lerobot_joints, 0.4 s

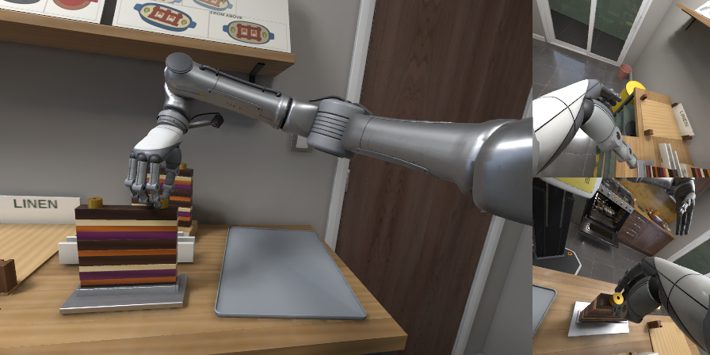R joints 84 44 -58 72 124 -92 -71, 676 -123 218, 0 1 -100, -51 86 0, 20, tips 16 32 134, 25 70 135, 6 67 135, -11 67 131. L joints 93 82 -59 125 -108 88 -23, 575 231 370, 64 -49 -59, -36 -87 34, 104, tips 9 10 133, 25 -112 135, 7 -113 135, -11 -113 131. Torso joints 715. Base. Camera 195 90 386, 66 -72 -21, -72 -69 9
{"right_j1.pos": 83.6, "right_j2.pos": 44.3, "right_j3.pos": -58.1, "right_j4.pos": 72.5, "right_j5.pos": 123.9, "right_j6.pos": -92.3, "right_j7.pos": -71.0, "right_grip.pos": 19, "right_thumb_x.pos": 15.6, "right_thumb_y.pos": 32.5, "right_thumb_z.pos": 134.2, "right_index_x.pos": 24.9, "right_index_y.pos": 70.2, "right_index_z.pos": 135.2, "right_middle_x.pos": 6.1, "right_middle_y.pos": 66.9, "right_middle_z.pos": 135.4, "right_ring_x.pos": -11.4, "right_ring_y.pos": 66.9, "right_ring_z.pos": 131.4, "left_j1.pos": 92.7, "left_j2.pos": 82.2, "left_j3.pos": -58.8, "left_j4.pos": 124.9, "left_j5.pos": -107.8, "left_j6.pos": 88.1, "left_j7.pos": -22.6, "left_grip.pos": 100, "left_thumb_x.pos": 8.8, "left_thumb_y.pos": 9.9, "left_thumb_z.pos": 133.1, "left_index_x.pos": 24.9, "left_index_y.pos": -112.5, "left_index_z.pos": 134.8, "left_middle_x.pos": 6.5, "left_middle_y.pos": -112.5, "left_middle_z.pos": 135.3, "left_ring_x.pos": -11.4, "left_ring_y.pos": -113.3, "left_ring_z.pos": 131.3, "t1.pos": 715.4, "forward.pos": 0.0, "left.pos": 0.0, "turn_left.pos": 0.0}

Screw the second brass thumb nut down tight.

{"right_j1.pos": 83.4, "right_j2.pos": 58.9, "right_j3.pos": -67.8, "right_j4.pos": 99.2, "right_j5.pos": 107.4, "right_j6.pos": -58.1, "right_j7.pos": -17.0, "right_grip.pos": 0, "right_thumb_x.pos": 19.0, "right_thumb_y.pos": 62.4, "right_thumb_z.pos": 122.5, "right_index_x.pos": 22.6, "right_index_y.pos": 51.2, "right_index_z.pos": 129.5, "right_middle_x.pos": 6.1, "right_middle_y.pos": 58.9, "right_middle_z.pos": 131.8, "right_ring_x.pos": -11.5, "right_ring_y.pos": 62.4, "right_ring_z.pos": 131.4, "left_j1.pos": 92.5, "left_j2.pos": 82.3, "left_j3.pos": -58.9, "left_j4.pos": 124.9, "left_j5.pos": -108.0, "left_j6.pos": 87.9, "left_j7.pos": -22.6, "left_grip.pos": 100, "left_thumb_x.pos": 8.8, "left_thumb_y.pos": 9.9, "left_thumb_z.pos": 133.1, "left_index_x.pos": 24.9, "left_index_y.pos": -112.5, "left_index_z.pos": 134.8, "left_middle_x.pos": 6.5, "left_middle_y.pos": -112.5, "left_middle_z.pos": 135.3, "left_ring_x.pos": -11.4, "left_ring_y.pos": -113.3, "left_ring_z.pos": 131.3, "t1.pos": 716.5, "forward.pos": 0.0, "left.pos": 0.0, "turn_left.pos": 0.0}
